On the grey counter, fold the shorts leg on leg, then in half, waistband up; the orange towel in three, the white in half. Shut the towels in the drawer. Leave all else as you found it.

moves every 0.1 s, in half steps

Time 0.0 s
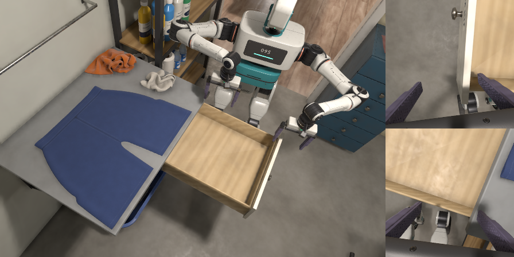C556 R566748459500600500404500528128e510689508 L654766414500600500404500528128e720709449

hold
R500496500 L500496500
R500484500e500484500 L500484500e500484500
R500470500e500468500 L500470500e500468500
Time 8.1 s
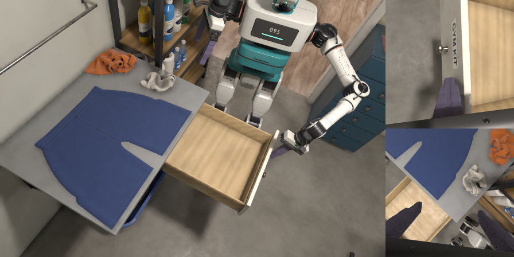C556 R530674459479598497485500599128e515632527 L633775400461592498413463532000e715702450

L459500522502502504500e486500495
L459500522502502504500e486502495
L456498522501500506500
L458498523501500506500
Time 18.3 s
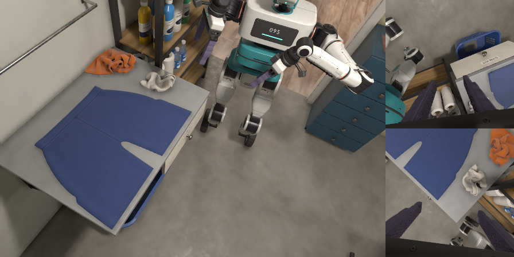C556 R530674459479598497485500599128e515632527 L602713463458590511443483420062e700678443

L505488516505496496500
L499496504501498498503
L498500499500500500500
L500500500
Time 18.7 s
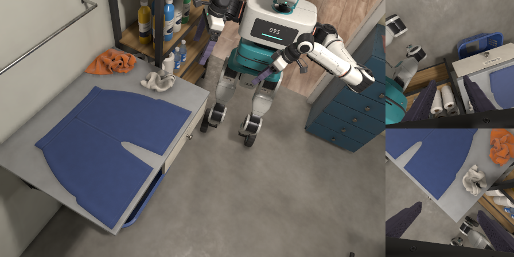C556 R530674459479598497485500599128e515632527 L603711465459591511444485418062e700676442

hold
hold
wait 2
B501500503
B506500513
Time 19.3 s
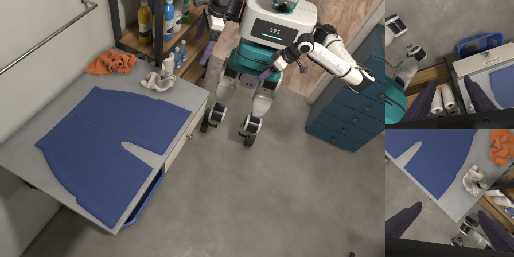C556 R530674459479598496485500599128e515632527 L603711465459590512444485418065e700676443

B512500527
B518501541
R504502495 L502502497 B523501552
B527501561
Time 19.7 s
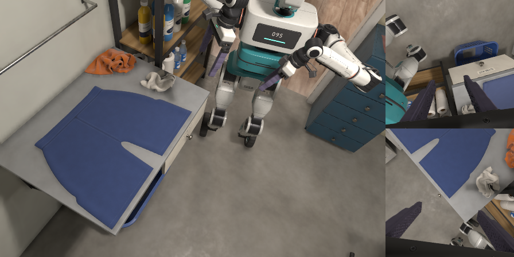C556 R540674441480598494474500596128e517632506 L612711456458591506454485412065e710676444

B530502568
B531502571
B531502571
R500498500 B530502569
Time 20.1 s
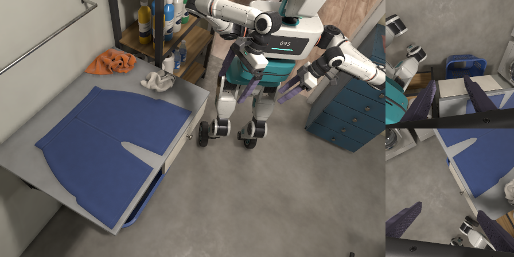C556 R563675410482598490453500589128e526632469 L629712440457590497474485405065e728677450

B528502564
B524502556
B519501546
B514500534
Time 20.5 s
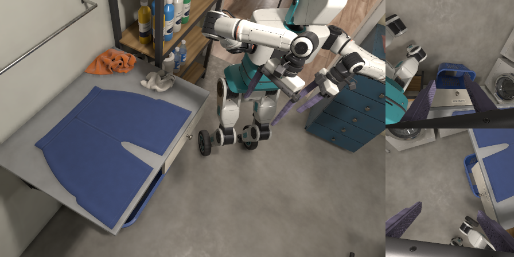C556 R586674389483598487439500579128e540632441 L647712431458590490492485401065e742677458

R498500503 B509500520
R496500502 B505500506
L497498500 B509500500
B521500499
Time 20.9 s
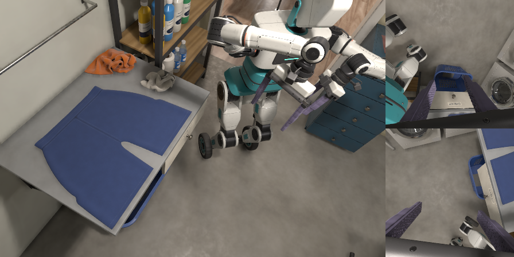C556 R591674385484598486436500577128e543632434 L650711428459590488495485401065e744676459

B535500499
B546500500
B554500500
B559500500
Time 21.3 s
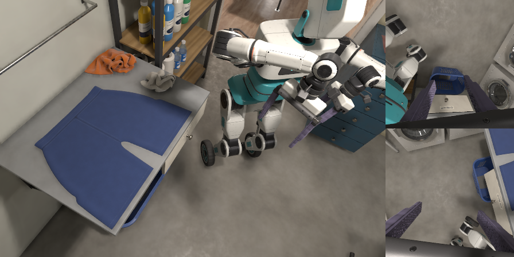C556 R596674366484598486436501577128e548632416 L655711409459590488495485401065e749676440

B561500499
B559500499
B554500500
L500500503 B547500500
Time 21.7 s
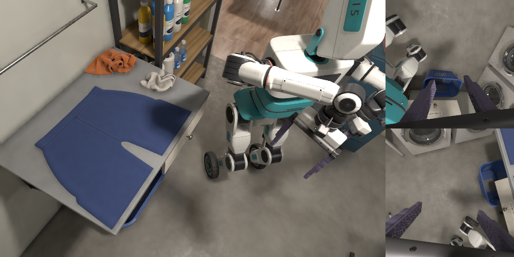C556 R602674340484598487436500577128e554632391 L661711384459590489495485401065e756676414

B537500500
B525500500
B511500500
B503500497
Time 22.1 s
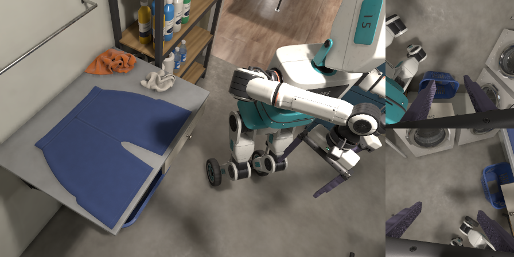C556 R605675328484598487436500577128e558632379 L665712372459590489495486401065e759676403

B501500493
B504500487
B508500481
B511500474
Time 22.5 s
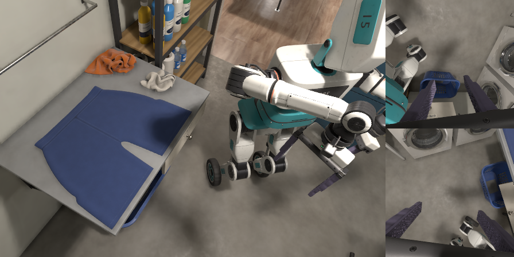C556 R601674329484598487439500579128e555632381 L662711370459590490491485402065e757676397

R497500500 L498500499 B513500468
B515499463
B517499458
R498502499 B519499452
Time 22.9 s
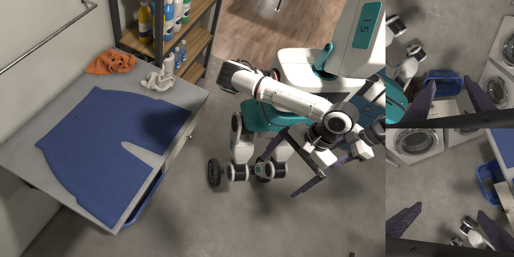C556 R588674329482598489448500586128e548632386 L653711362458590495480485403065e751676378

B521499447
B522499443
B524499438
B525499434
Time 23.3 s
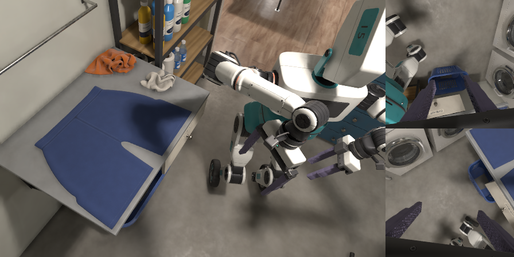C556 R567674331481598492464500593128e538632394 L638711353458590503463485408065e737676351

L497500500 B527498431
R499500502 B528498428
B529498424
B530498422
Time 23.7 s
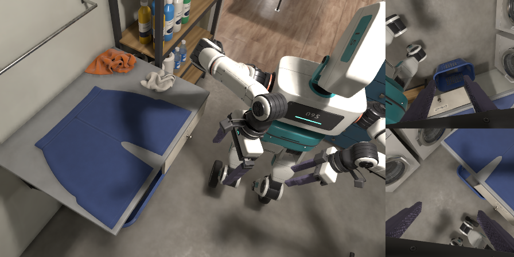C556 R543674340479598497486500599128e529632408 L616711345459590512443485419065e713676321

B531498420
B531497419
B532497418
B532498417
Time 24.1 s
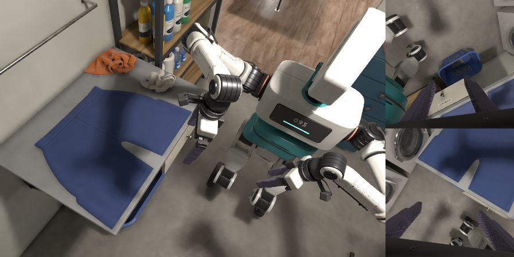C556 R519674355479598502511500599128e522632424 L591711342464591522425485436065e678676295

B532498417
B532497418
R499500502 B531497419
B530498420
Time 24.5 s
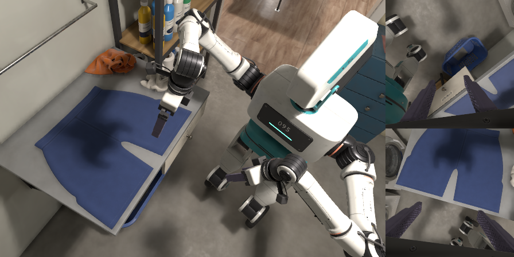C556 R499674376480598507536500593128e519632443 L565711345470591531411485457065e637676277

B530498421
B530498424
B529498427
R500500500 B527498430
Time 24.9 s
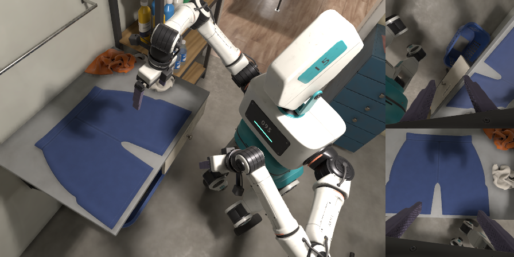C556 R485674400483598512557500582128e521632460 L543712354479591537403485479065e597676271

B525498433
B524499437
B523499441
B521499446
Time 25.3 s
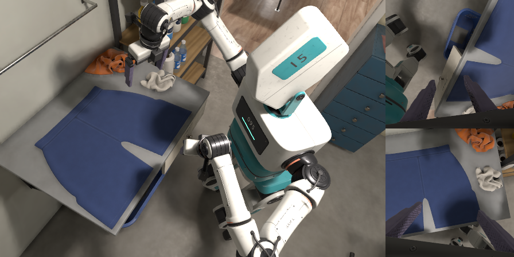C556 R479674422485598515572500569128e526632473 L526711366486591540401485499065e563676274

R500500500 B519499451
L501500498 B517499456
B515500462
R500500497 B512500468
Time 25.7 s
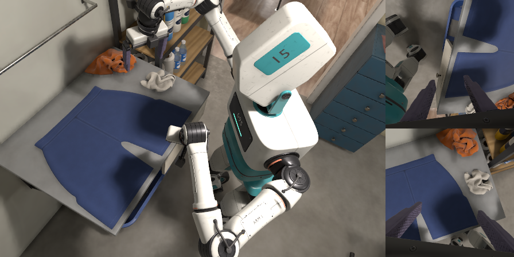C556 R477674438488598517581500558128e531632482 L516712375492591542402485512065e540676279

B510500473
B508500479
B506500485
B503500491
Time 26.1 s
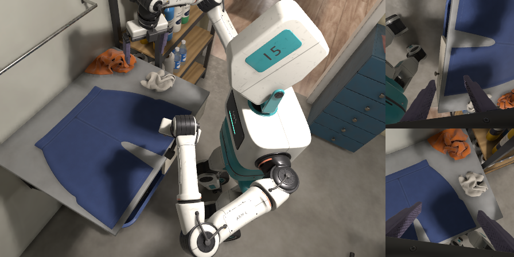C556 R477674445489598517585500553128e534632486 L512712380495591542403485519065e529676283

hold
hold
hold
R498500499
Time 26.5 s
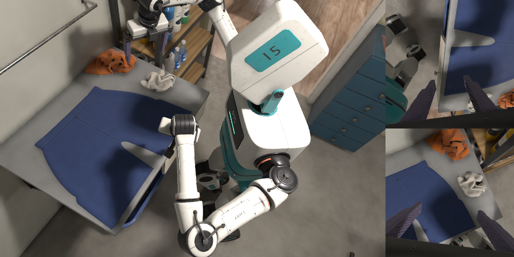C556 R478674446489598518585500552128e534632486 L512712381495590542403485520065e528676283

hold
hold
R488508503502496501497 L502500514501496498500
R473520510502492504491 L503502530504492498500
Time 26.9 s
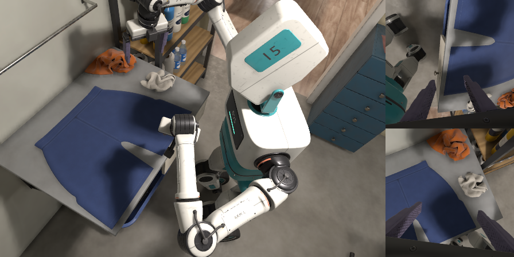C556 R477675446488598518585500553128e534632486 L512711382495590543403486518065e528676284

R458532513504486505500 L506504546506488499500
R448540516505482506485 L507506558507484498500
R445544517505482506500 L508508560507482498500
R445544517505482506494 L507510558507482498500
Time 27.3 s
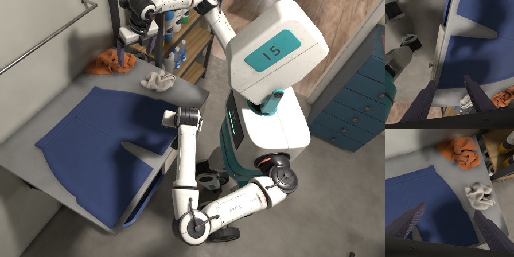C556 R466683449482596519578502563113e530637487 L513713394491589546401487506065e523676291

R445544517506482509500 L508512556508484496500
R447546515506480509493 L510512554508484496500
R449548515506480509500e491518508 L509516552507482498500
R449548515504482508494 L509518552508482499500
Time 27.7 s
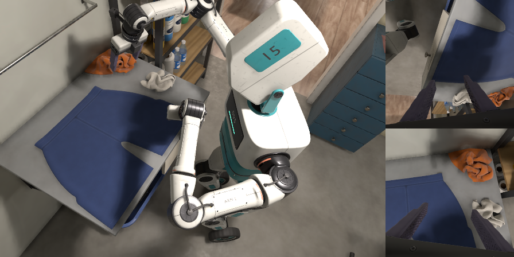C556 R454694453474594520567503574100e527641488 L515716406487586549401489493065e520676300

R450546513504482508500 L510520550508482499500
R452548514506482509494 L509520549510484497500
R454550516507480508500 L509522544508484496500
R453550513507480508494 L509522544507482498500
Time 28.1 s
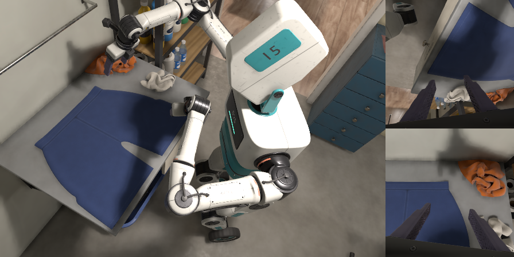C556 R443705456466592520555503583088e524647490 L517721417482584552403492479065e517678309

R453550513504482508500 L509524542507482498500
R456550512504482508494 L509526542508484496500
R456550512506482509500 L509526539510484497500
R457550511506482509494 L510526537508482499500
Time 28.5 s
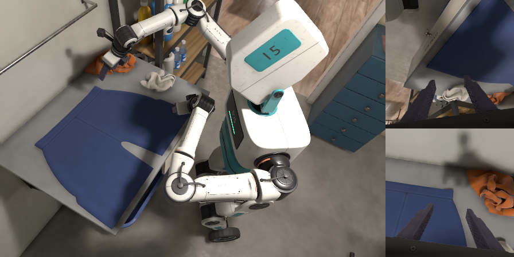C556 R433716458458589518543502590076e522653491 L519726426477581554406496466065e515681318

R457552511504480508500 L510526537507482498500
R459552512504480508495e490522500 L508528536507484498500
R460554510505484506500 L508530533506488499500
R461552509505486506500 L510532530504492498500
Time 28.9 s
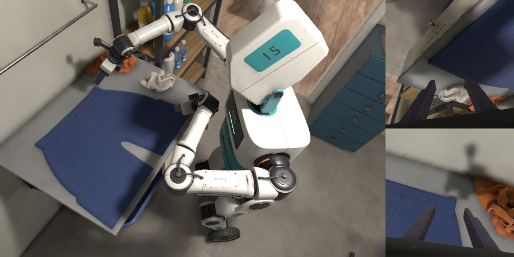C556 R424728461451586515530500595065e519659490 L521733434472579554411499455065e515686327

R463554510 L511536528e503514532
R466558509500496503500 L513540527
R467558508 L515544523
R468558506 L515546521
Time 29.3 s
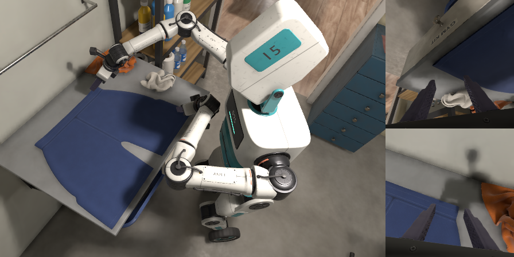C556 R416741463449585514525500597065e515666487 L523742440471579554412500453065e516690333

R475546504 L510538517
R483532503 L507526510
R492516501 L506514505
hold
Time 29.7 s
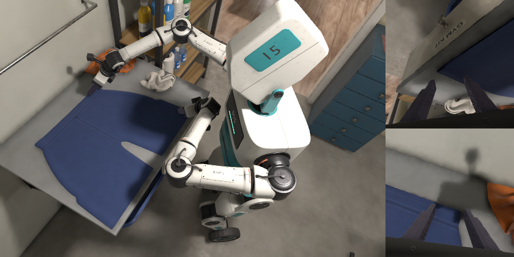C556 R412749463449585513525500597065e512670484 L525748443471579555412501453065e517694336

hold
hold
R499500502
R499504502
R500506500
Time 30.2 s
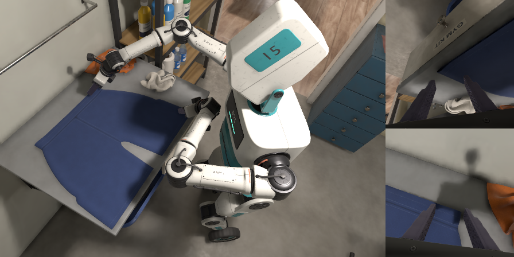C556 R411749463449585514526500597065e512671484 L525748443471579555412501453065e517694336

R500508500
R500510500
R500512500
R500512500
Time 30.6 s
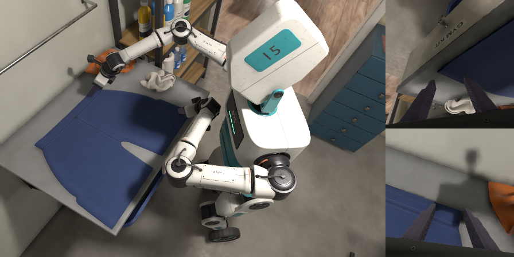C556 R411751463449585514525500597065e512672484 L525748443471579555412500453065e517694336

R500512500
R500510500500502500500
R500510500
R500510500
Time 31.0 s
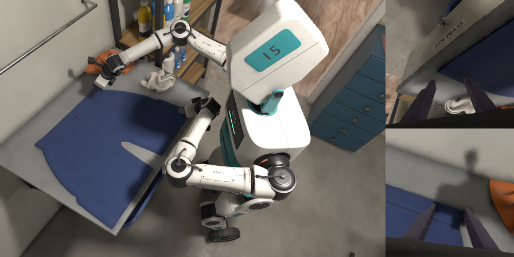C556 R411753463449585514526500596065e511673483 L525748443471579555412500453065e517694336

R500510500
R500512500
R502516501
R500500500
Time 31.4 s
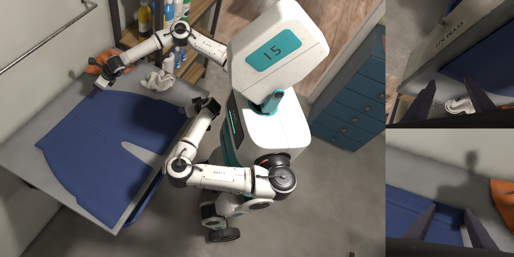C556 R411754463448584513526501596065e511673483 L525748443471579555412500453065e517694336

hold
R500502500
hold
hold
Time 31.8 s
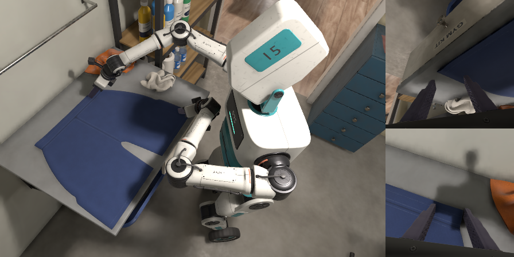C556 R411754463449585514526500596065e511673483 L525748443471579555412500453065e517694336

hold
R500502500
R499504502
R499506502
hold
R499506502
hold
R499508502501500498493
hold
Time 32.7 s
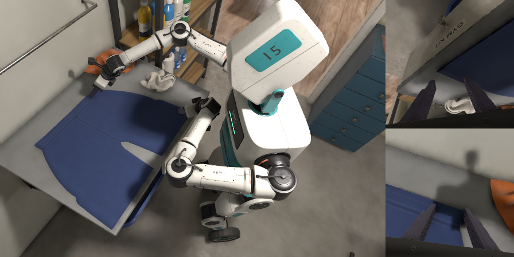C556 R411754463449585513526500597065e511673483 L525748443471579555412500453065e517694336

R499508502
hold
hold
hold
R498508503501500498495
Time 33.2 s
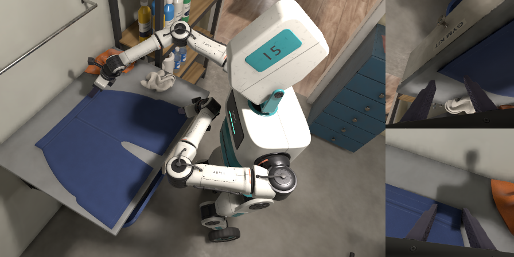C556 R411754463448585513526501597053e511673483 L525748443471579555412500453065e517694336

R497508500
R498508499501502498494
R498510496
R498510496501500498495
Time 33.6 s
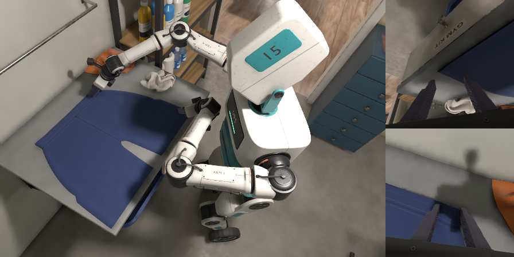C556 R410754462449585513526501597042e510674482 L525748443471579555412500453065e517694336

R498510496
R500508497501500498494
R498510496
R498510496500502500495
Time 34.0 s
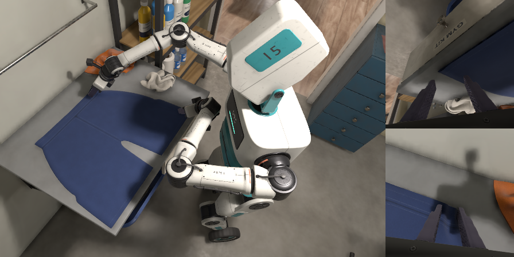C556 R410754461449585513526501597031e510674481 L525748443471579555412500453065e517694336

R499510494
R498510496501500498495
R498510493
R499510494501500498494
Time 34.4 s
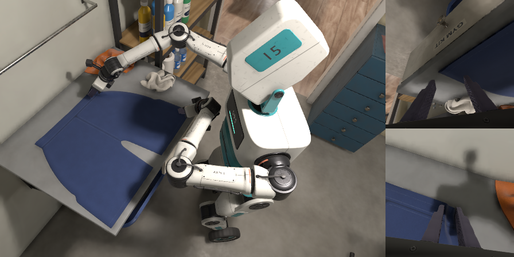C556 R410754460448585513526501597020e510674480 L525748443471579555412500453065e517694336

R499510494
R500510497501500498495
R499510494
R499510494501500498495
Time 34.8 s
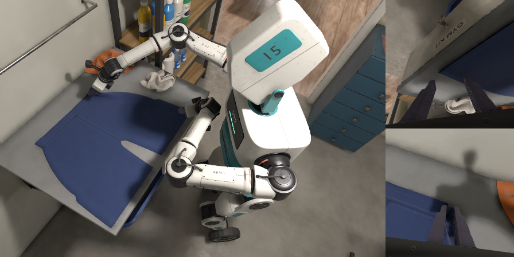C556 R409754459448585514526500597011e509674480 L525748443471579555412500453065e517694336

R499510494
R498510496498500499496
R499510494
R499510494501500498500
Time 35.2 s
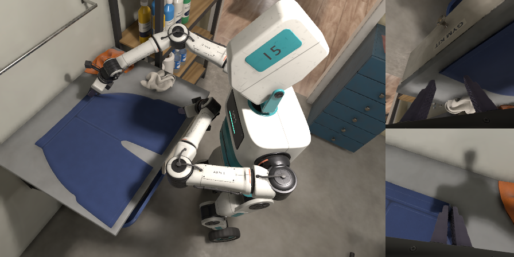C556 R409754458448585514526500596008e509674479 L525748443471579555412500453065e517694336

R498510493
hold
R501510496
hold
R500512497
hold
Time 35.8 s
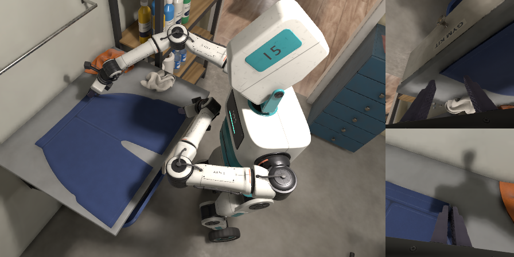C556 R409754457448584514526500596008e508674478 L525748443471579555412500453065e517694336

R501510498
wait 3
L497504500
L497508500
L498512499
L500512500
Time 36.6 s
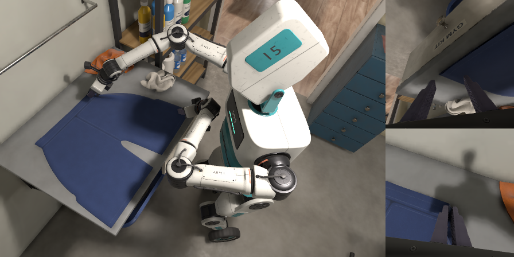C556 R409754457448584514526500596008e508674478 L525749443471579555412500453065e517695336

L499512502
L499512502
L500512500
L498512499
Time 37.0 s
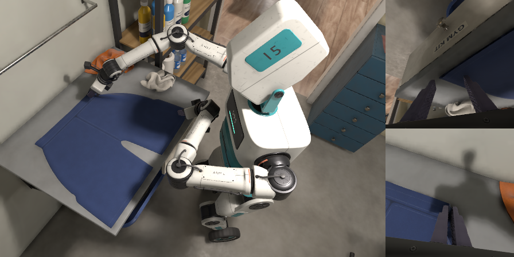C556 R409754457448584514526500596008e508674478 L525752443471579555412500453065e517696336

L497512500
L497512500
L500512500
L498510499
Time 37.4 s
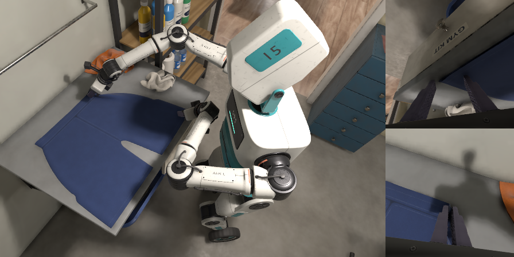C556 R409754457448584514526500596008e508674478 L525754443471578555412500453065e517698336

R499502502500500500500 L499500502
L500500500
hold
R500502500
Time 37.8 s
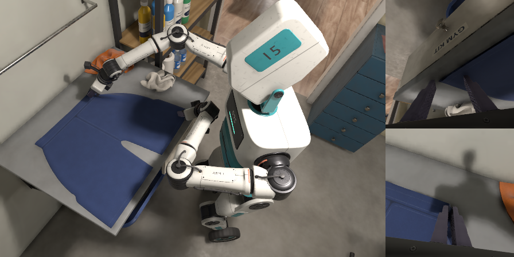C556 R409754457448584514526500597008e508674478 L525754443471579555412500453065e517697336

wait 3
L499502502
L499504502
hold
hold
L499504502
L499504502500500500495
L499506502
hold
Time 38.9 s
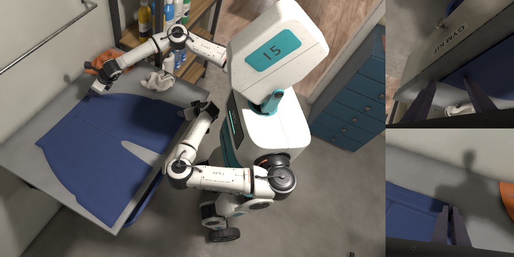C556 R409754457448584514526500596008e508674478 L525754443471578555412500453065e517698336

hold
hold
hold
L502506501500500497494
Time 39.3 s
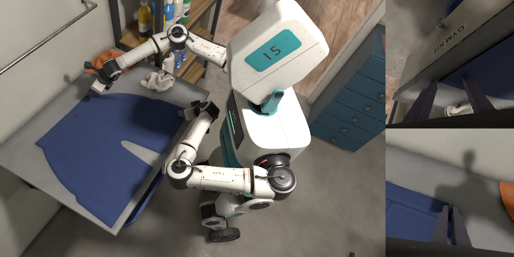C556 R409754457448584514526500596008e508674478 L525754443470578555412499453060e517698336

L499506502
L497506500500500497493
L496506499
L497506498500502497495
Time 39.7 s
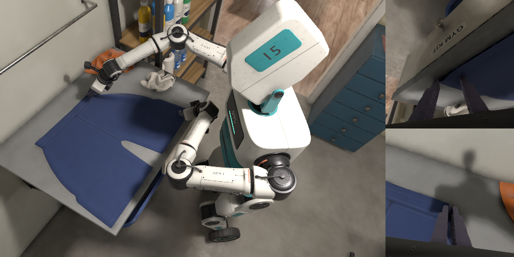C556 R409754457448584514526500596008e508674478 L524754443471579555412500453047e517697336

L494506498
L494508498500500500494
L492508497
L495506496500500497495
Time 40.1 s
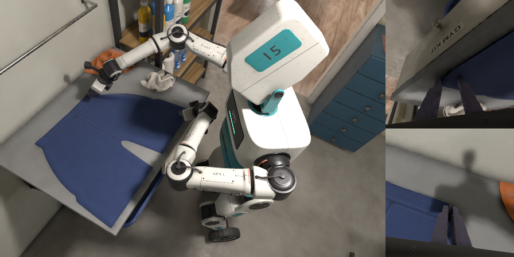C556 R409754457448584514526500596008e508674478 L523754443470578555412499453036e517697335

L494508498
L494508498498500499494
L494508495
L495508496500500497495
